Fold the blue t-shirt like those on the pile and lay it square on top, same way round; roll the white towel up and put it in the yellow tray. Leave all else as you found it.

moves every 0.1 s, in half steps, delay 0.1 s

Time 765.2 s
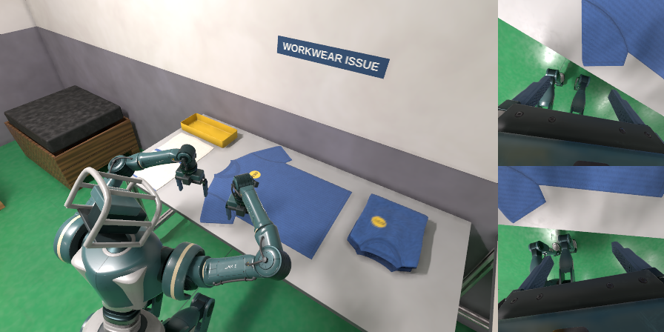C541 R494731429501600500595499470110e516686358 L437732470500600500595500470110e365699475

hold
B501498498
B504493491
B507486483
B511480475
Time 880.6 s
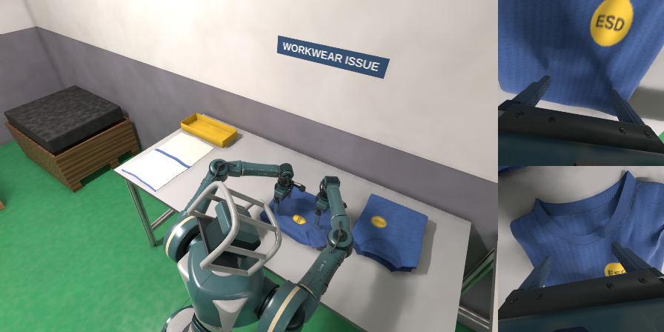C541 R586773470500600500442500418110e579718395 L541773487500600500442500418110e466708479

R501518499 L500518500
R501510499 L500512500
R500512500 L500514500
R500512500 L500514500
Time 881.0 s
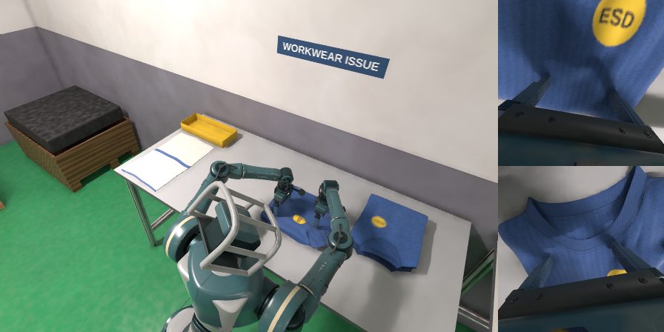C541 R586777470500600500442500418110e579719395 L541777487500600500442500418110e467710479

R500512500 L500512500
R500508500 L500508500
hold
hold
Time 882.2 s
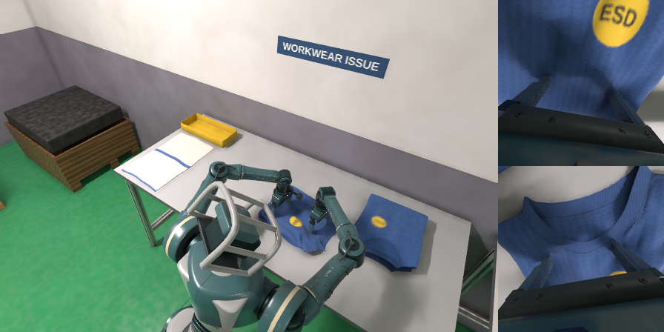C541 R580779461500600500428500430110e588717386 L539779486500600499428500430110e465711480

R480504472499516501500 L494504497501518499500
R478502474499516501500 L496504496501516499500
R478502474499516501500 L496504496500516500500
R478504474497516503500 L496504496501518501500
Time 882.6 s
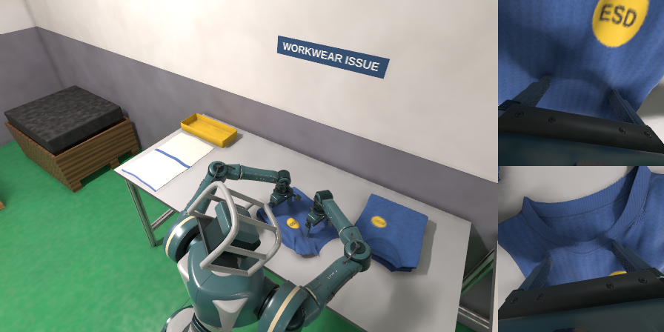C541 R576779457501600501421501438110e590716382 L538779485500600500421500438110e464711480

R478504474497516503500 L497504497501518501500
R480502475499516501500 L497504497500516500500
R487502485499510501500
hold
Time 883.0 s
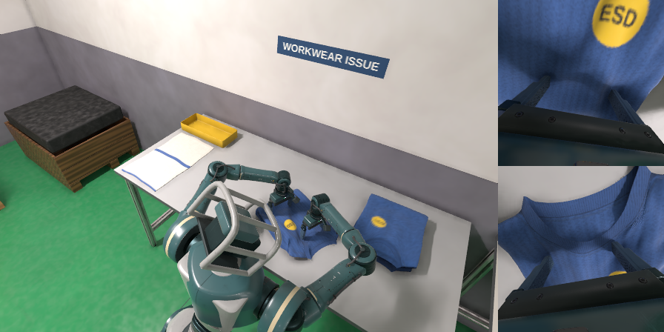C541 R572779451500600501415501448110e593715379 L538779484500600500414500448110e464711480

hold
R499504499
hold
R496504493499504501500 L497504500501504499500
R485502483499510501500 L497504497501510499500
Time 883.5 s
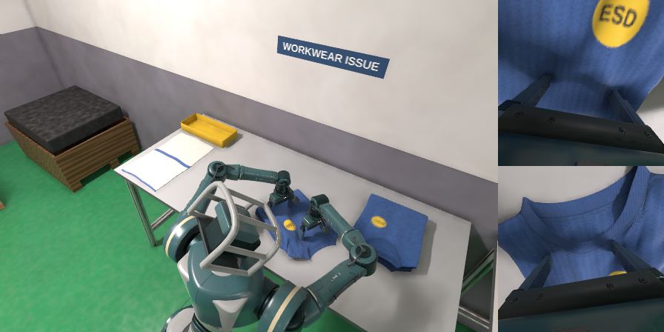C541 R572779451500600501414501449110e593715378 L538779484500600500414500449110e464711480

R478502476497516500500 L498504496500516500500
R475504474496518502500 L497504494500518500500
R474504472497518503500 L497504494500518500500
R472502471499518501500 L498504493500518500500e499492499
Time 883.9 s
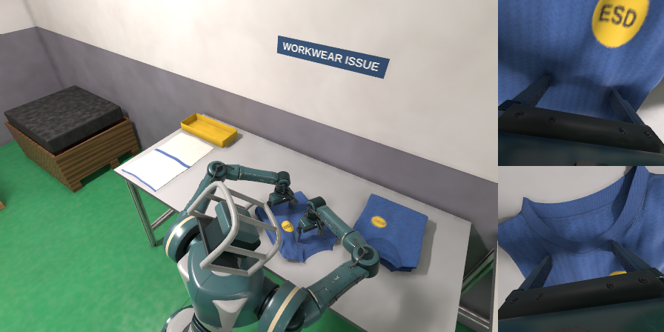C541 R567779445501600500408501461110e594713376 L537779483500600500408500461110e463711481

R474502472499518501500 L498504493500520500500
R473502474497518503500 L498504493500520500500
R473502474497518503500 L500504492500518500500
R474504475499518501500 L500504492501518499500
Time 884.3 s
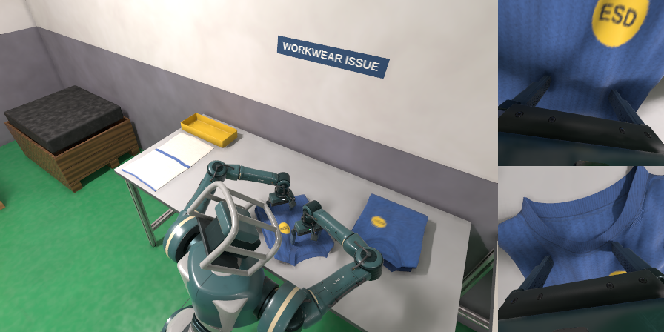C541 R562779440501600500404501472110e595712374 L537780481499600500404499472110e463710480

R473504477499518501500 L500504492500518497500
R471502475499518501500 L500504492499518499500
R471502475497518503500 L501504490500518500500
R473502477497518503500 L501504487500518500500
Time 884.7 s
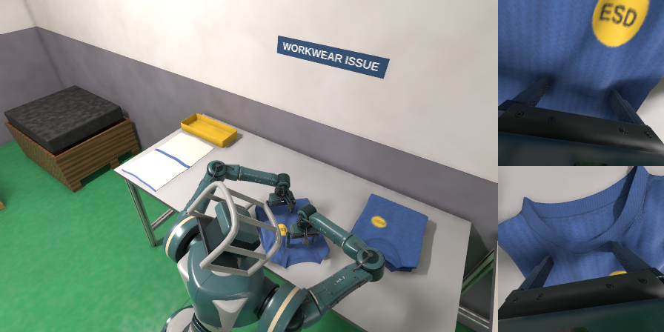C541 R556779435501600501401501485110e596711372 L537780479500600500401500485110e463710480

R471502478499518501500 L501504487500518500500
R471504478499518501500 L501504487499520499500
R471502478499518501500e499488499 L501504487499520499500
R471502478499518501500 L501504487500518500500
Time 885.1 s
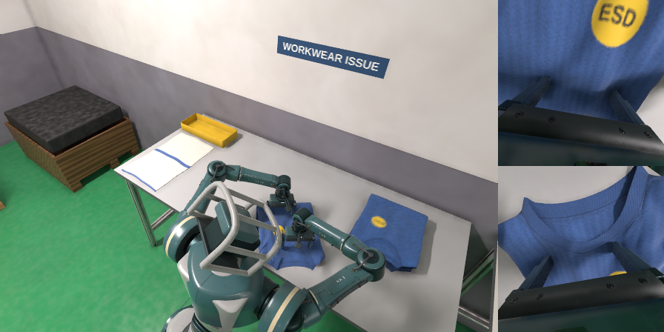C541 R551779431501600500400501499110e596711372 L538780477500600500400500499110e464710480

R471502478497518503500 L503504486500518500500
R473502479497518503500 L503504486499518499500
R471502481499518501500 L503504486499518499500
R468502481499518501500 L503504486500518497500
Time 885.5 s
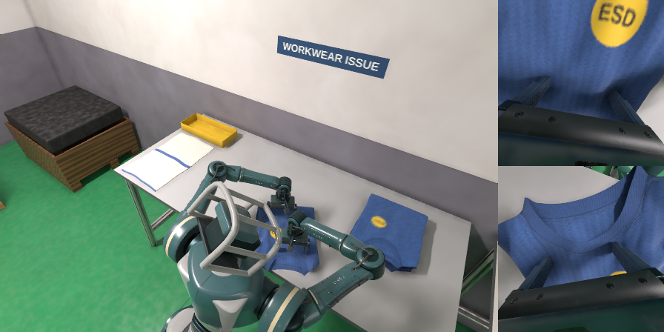C541 R544779426501600500401501514110e595708373 L538780473499600500401499514110e464711480

R470502482499518501500 L502504483500518500500
R471502481499518501500 L502504483500518500500
R471502481499518501500 L504504482499518499500
R470502482499518501500 L504504482499518499500
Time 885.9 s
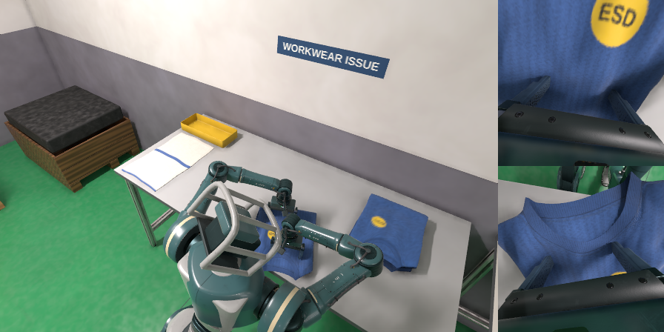C541 R538779422501600500404501527110e594707374 L538780470500600501404499527110e465711480

R471502484499518501500 L502504483499518499500
R471502484500518503500 L501504482499518499500
R471502484500518503500 L502504480499518499500
R471502486499518501500 L502504480500518500500
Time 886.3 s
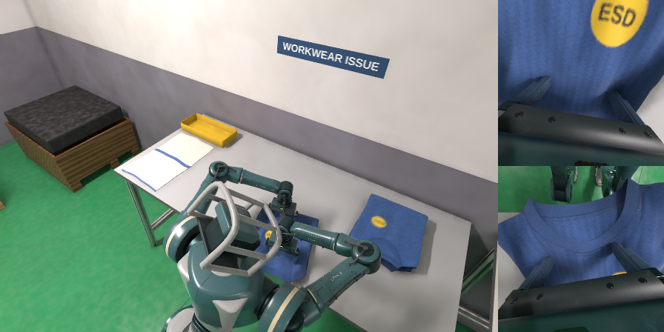C541 R533779419500600500408500538110e593707376 L539780467500600500408500538110e465711480

R471502486499518501500 L502504480500518500500
R470502485499518501500 L502504480499518499500
R470502485499518501500 L502504477499518499500
R471502486499518501500 L502504477499518499500
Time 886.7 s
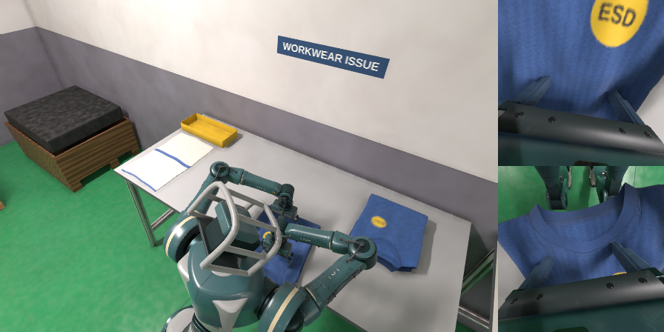C541 R527779416501600500413501550110e590706379 L539780463500600501413500550110e467711479

R477500489499516501500 L502504480499516499500
R486500495
R494502497501504501500
hold
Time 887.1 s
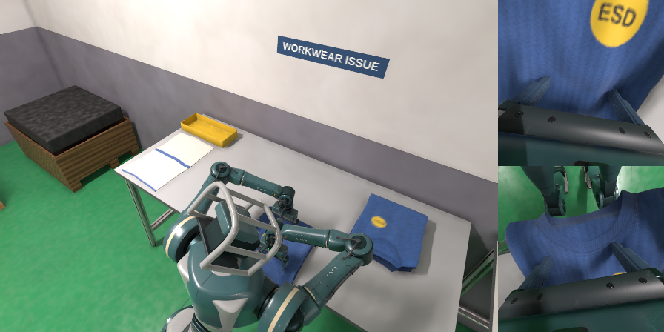C541 R523779415500600500418500558110e588705382 L539780460500600501418500557110e468711479

hold
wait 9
R500490500 L500490497
R500478500 L500476497
R500472500 L500468500
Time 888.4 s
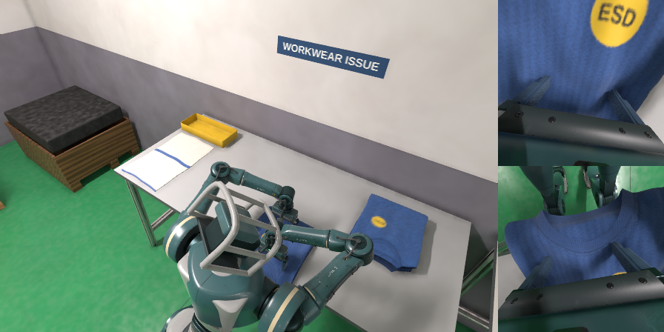C541 R523778415500600500418500558110e588705381 L539779460500600500418500557110e467710479

R503470500500500500495 L497468503500500500494
R521472498506500497500 L483470506503490497500
R540472496508500494494 L465472511507478493492
R547472495510500493500 L456470514508472489500
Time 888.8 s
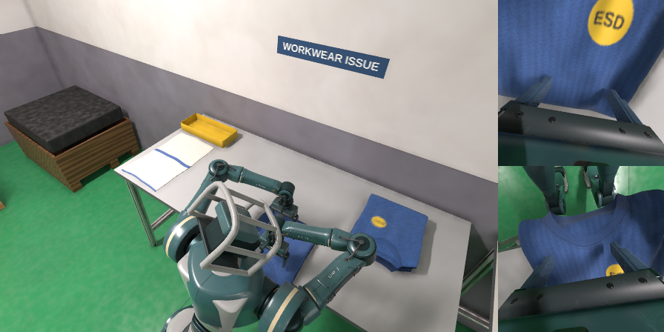C541 R526771414502600503418500558101e591700376 L537771460502600502415501553100e462706480

R549472495511500491494e520478450 L456472514508470489494
R549474495511500491500e519480449 L458472515510470490500
R548474493511500491495e520488447 L456472514510472490495
R549472495511500491500e519492446 L455472515510472490500
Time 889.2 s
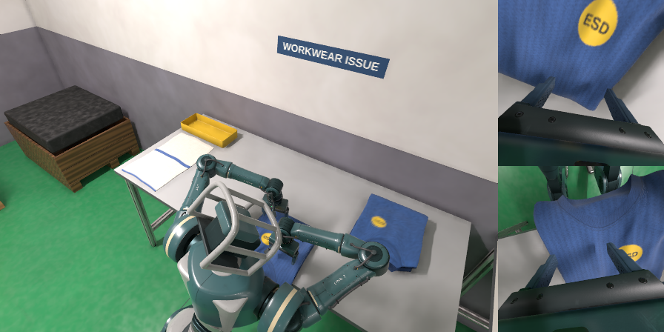C541 R537765413508599511418500558089e595697364 L527765464509599510406505533089e449701481

R547474495510500493500e514490447 L458474515508474491500
R528484497507500496500e509494467 L475484509504484496500
hold
hold
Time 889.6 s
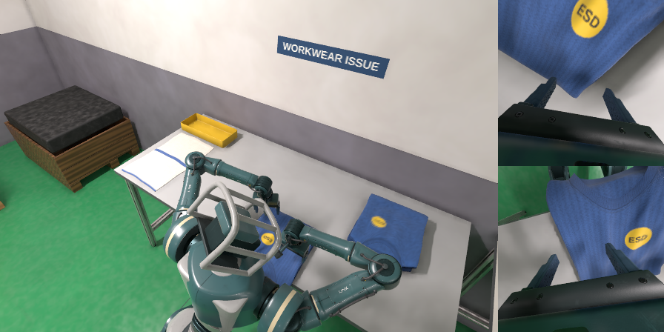C541 R544760412511598517418499558088e597696357 L520760466513598517402510519088e442699481

R500500500
hold
B497499500
B489499501
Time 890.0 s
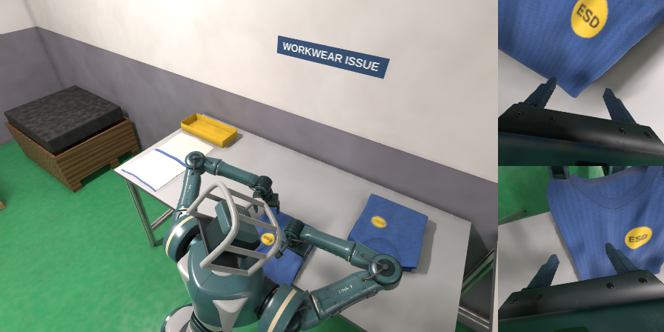C541 R544760412512598517418500558088e598696357 L520761466512598517402509519088e442699481

B477498502
B466498504
B456497505
B448496505
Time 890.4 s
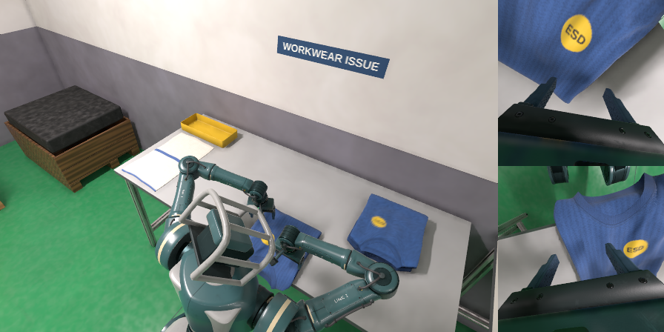C541 R538760403511598517418500557088e593696350 L513761457512598517402509518088e437699474

B442495505
L499498499 B438495506
B435495506
B435495506
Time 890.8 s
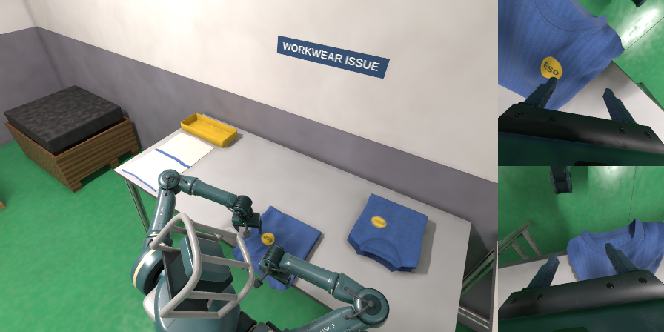C541 R523760383511598517417500556088e579696332 L497761436512598517402509516088e421699452

B437495506
B441495506
B447495505
B455496504
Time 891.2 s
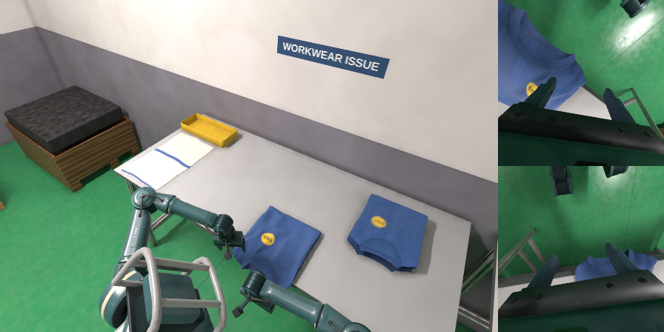C541 R507760361511598518416500554088e564696310 L480760414512598517402509515088e404699428

R501502501 B464497504
B474498503
B485499502
hold
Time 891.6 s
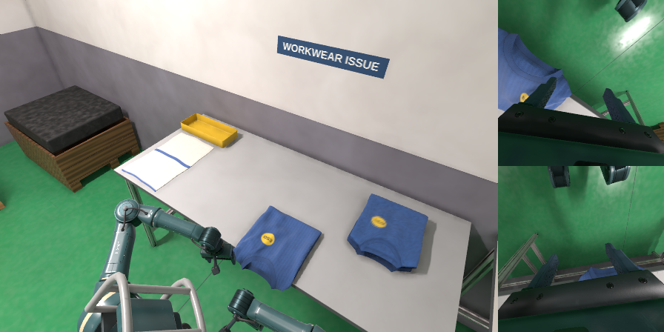C541 R499760349511598518415500553088e555696297 L472760401512598517401509514088e394699413

hold
hold
hold
hold
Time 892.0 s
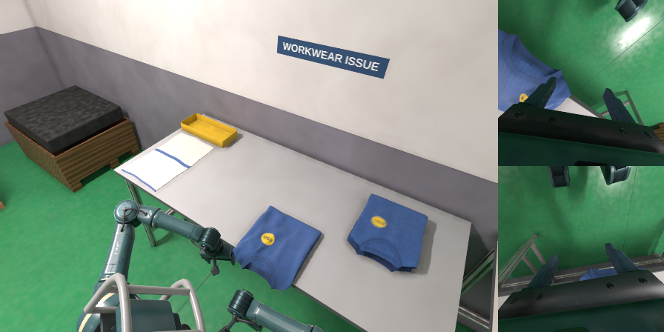C541 R499760349511598518415500553088e555696297 L472760401511598517401509514088e393699413

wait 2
L501500499
L504504493497504497500
L510510484491506495500
L514514477487510493500
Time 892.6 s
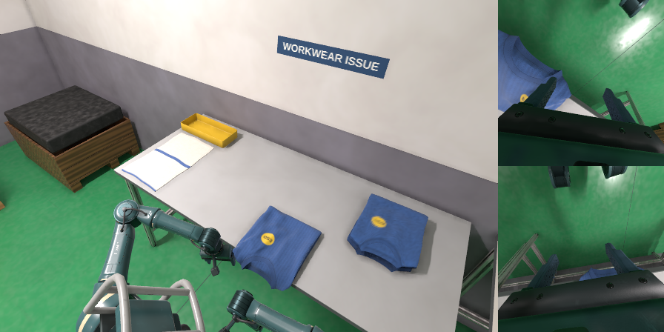C541 R499760349511598518415500553088e555696297 L472761401512598516402510515088e393699413

L520516467486514489500e499512504
L526518458481516485500e496514504
L531520450477520481500e494520506
L534518441473522477500e493526507
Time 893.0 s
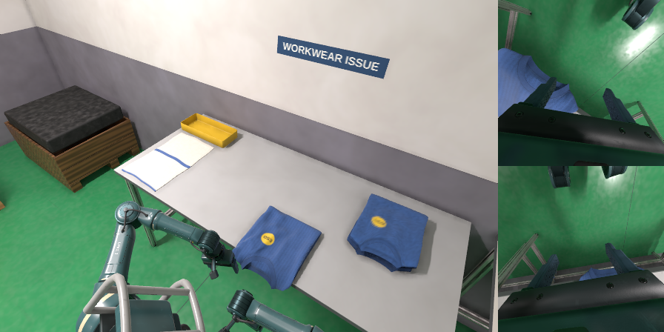C541 R499760349511598518415500553088e555696297 L476764394521598503404520522088e393702414

L537512436471522472500e493530507
L541506431470522468500e493532507
L542498430467520463500e490538507
L542488430465516458500e485540507
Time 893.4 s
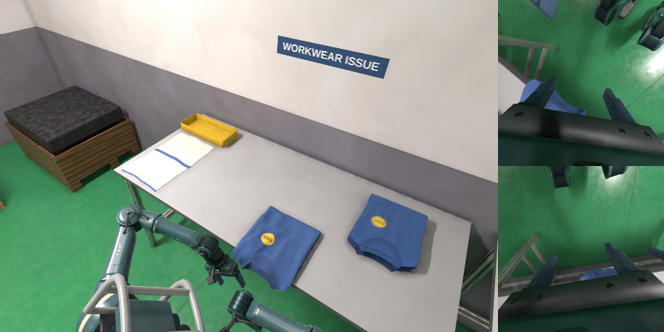C541 R499760349511598518415500553088e555696297 L484767380539590478415544531088e392708415

L541478434466512454500e487542505
L544468442468508450500e485544505
L543458455469502448500e486546503
L539452471471494447500e486550500
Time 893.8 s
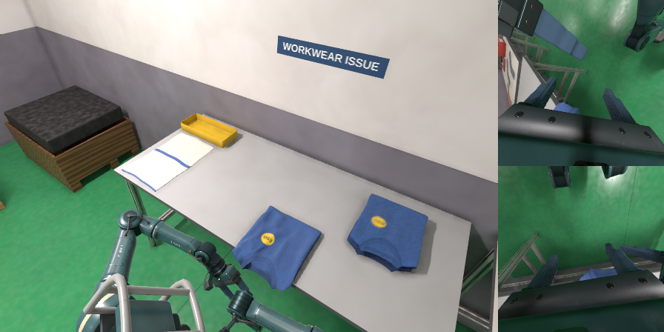C541 R499760349511598518415500553088e555696297 L494763365562564454439576523088e389717416

L535448486473486447500e482550499
L530446506475478448500e480546498
L523450525479472450500e477546495
L517458543482464455500e479550493
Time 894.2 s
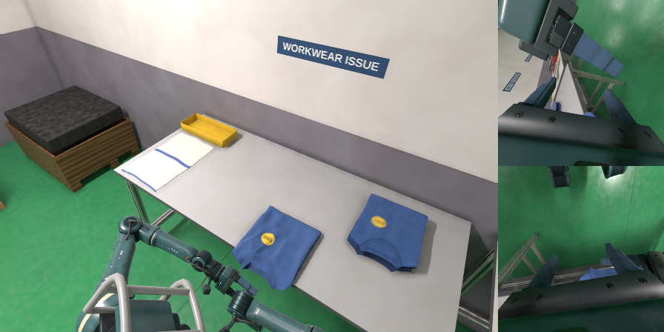C541 R499760349511598518415500553088e555696297 L502751362584525452472596501088e386727416

L508464558485456461500e479542493
L500478575488448469500e477540492
L489492584491446475500e477542489
L476504588493444482500e476540488
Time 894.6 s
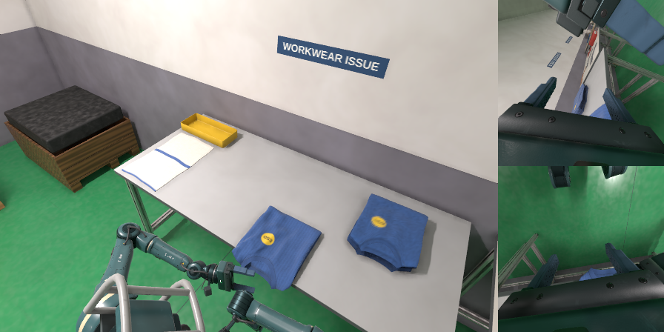C541 R499760349511598518415500553088e555696297 L504744375598493481504599486088e381736415

L468516591494442489500e479536488
L458528587497442497500e479532488
L450538585499444504500
L442542578499446507500
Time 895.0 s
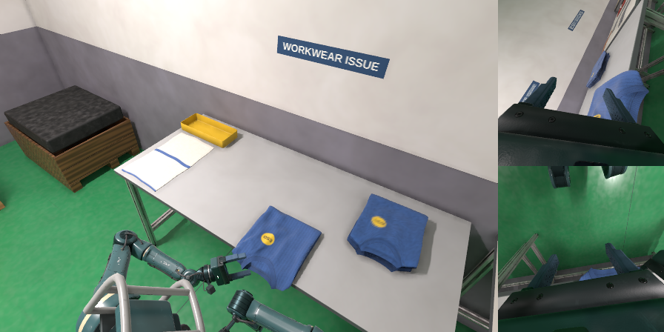C541 R499760349511598518415500553088e555696297 L497747394596485523518598487088e376744412

L441546568499448513500
L439548558499452516500
L437546548499458518500e481522488
L440542540499464518500
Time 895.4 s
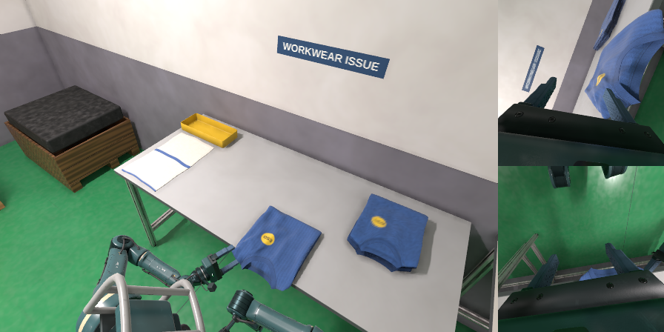C541 R499760349511598518415500553088e555696297 L484757409581494558513599493088e372748409

L446538531499468518500
L451534522499474516500
L459528516497480514500
L469520512497484511500
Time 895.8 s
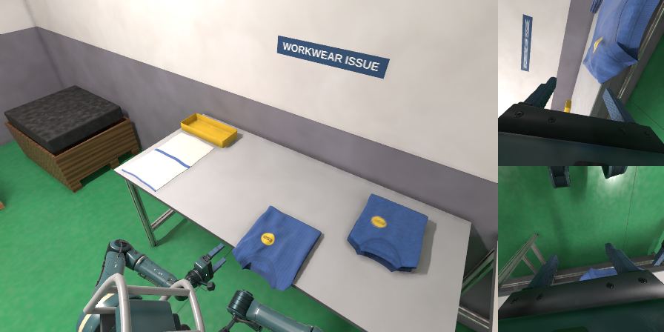C541 R499760349511598518415500553088e555696297 L470767417564505577499600494088e368752407

L479514508499488507500
L489508503500494503500
hold
hold
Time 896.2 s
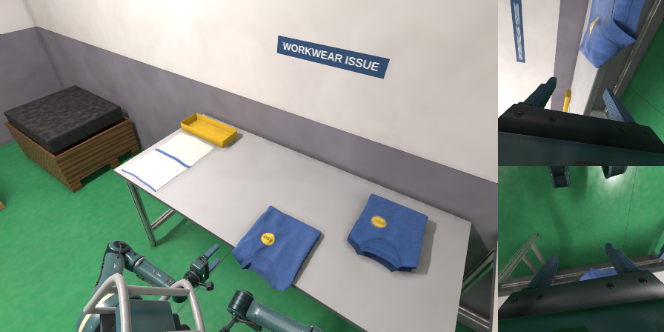C541 R499760349511598518415500553088e555696297 L466769418558509581495600493088e368752407

hold
hold
hold
L501498501
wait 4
R493502502499498504500
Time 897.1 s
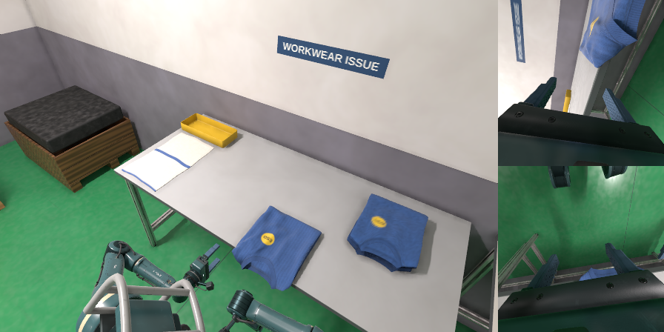C541 R499760349511598518415500553088e555696297 L467769418558509581495600493088e368752407

R483506500499496510500
R472510501500492514500
R463512501500490520500e506512500
R453512502501488528500e506514497
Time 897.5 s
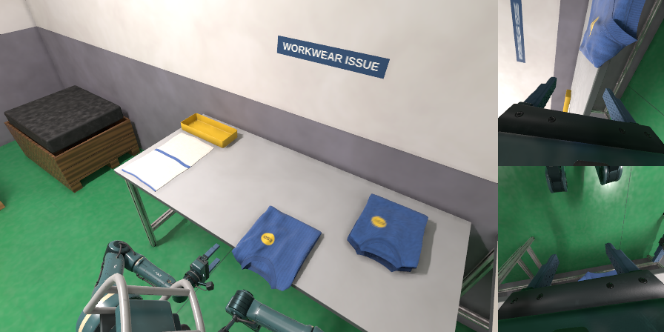C541 R494762349502598518413493549088e556698297 L467769418558509581495600493088e368752407

R443510501501486534500e508522497
R436506503504486537500e510528498
R428500506507486542500e510530498
R424494507510486548500e510532496
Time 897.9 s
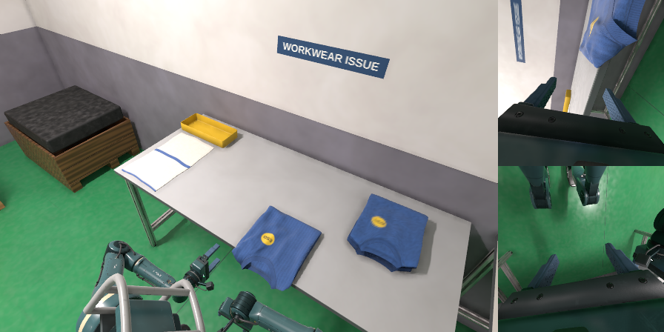C541 R483764349479596517413473541088e557702297 L467769418558509581495600493088e368752407

R422484512511488552500e513540495
R424474516514490555500e513546495
R430462521518494556500e508542494
R437452528522500557500e508542491
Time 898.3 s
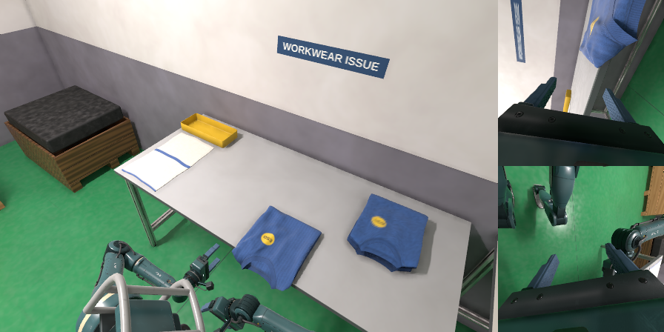C541 R466761351443580520426440530088e559710297 L467769419558509581495600493088e368752407

R450444535525508560500e510550487
R466436542527514559500e507552487
R486434550528522557500e508552483
R506436558529530553500e504552484
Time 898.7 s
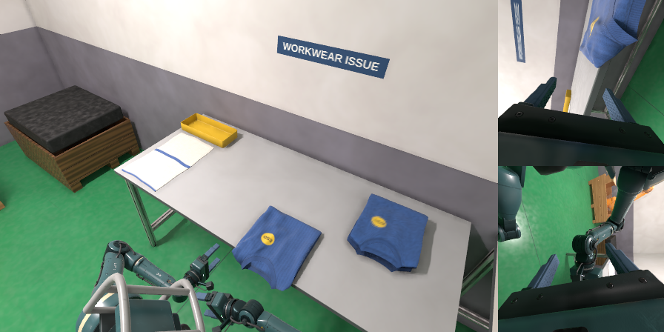C541 R454748360415538537466408516088e561722294 L467769418558509581495600493088e368753407

R528440563528538549500
R550452564526544545500e501550482 L500502500
R571464562523552539500e500548480
R590480559519558532500e501546476
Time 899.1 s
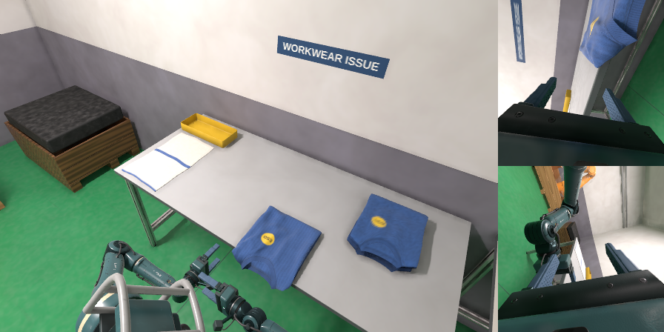C541 R459737372420502560500400502088e562730291 L467769419558509581495600493088e368752407

R603496551512560525500e498542476
R613512544508564521500e498542476
R618528533503566514500e497538477
R621542519497564509500e495534476
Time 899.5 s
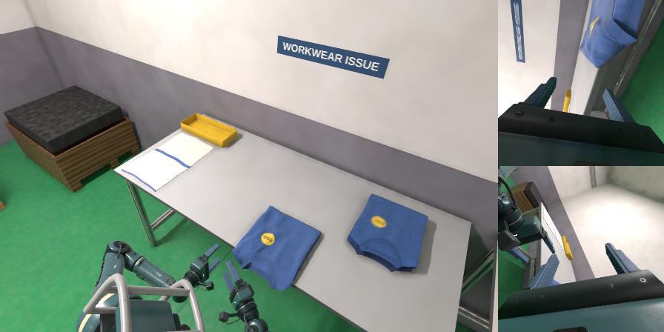C541 R480735383456480588518403487088e561739286 L467769419558509581495600493088e368752407

R618552504492564506500e497534475
R612558490486560503500e494532475
R604564481483556500500
R596564472482552496500
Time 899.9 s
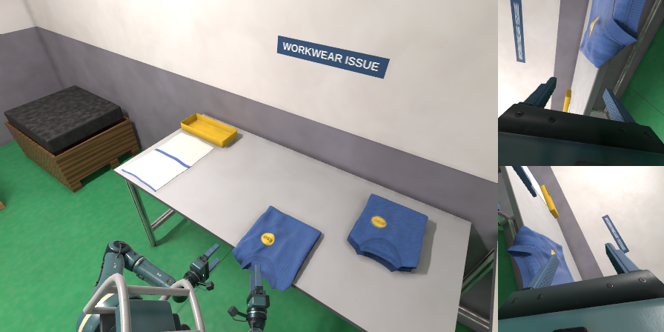C541 R509747385507485599515402484088e560748279 L467769419558509581495600493088e368752407

R583562466480548495500
R571558460479544496500
R560554460479538496500
R550546462482530496500
